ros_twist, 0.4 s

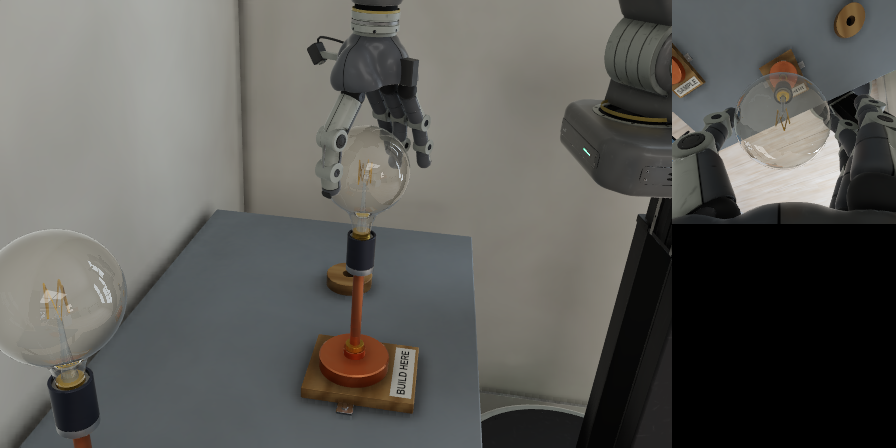R 523 266 356, 0 0 -100, -63 -78 0, 115, tips 0 -72 176, 30 100 175, 0 66 178, -30 95 177. Base. Camera 543 1070 656, 2 -90 -44, -100 -4 4

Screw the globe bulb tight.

twist: {linear: {x: -0.001, y: 0.000, z: -0.001}, angular: {x: 0.00, y: -0.01, z: -0.79}}
gripper: {position: 0.118}
thumb: {thumb_x: 0.000, thumb_y: -0.025, thumb_z: -0.002}
index: {index_x: 0.000, index_y: 0.000, index_z: 0.000}
middle: {middle_x: 0.000, middle_y: 0.045, middle_z: -0.002}
ring: {ring_x: 0.000, ring_y: 0.000, ring_z: 0.000}
cmd_vel: {linear: {x: 0.000, y: 0.000}, angular: {z: 0.000}}
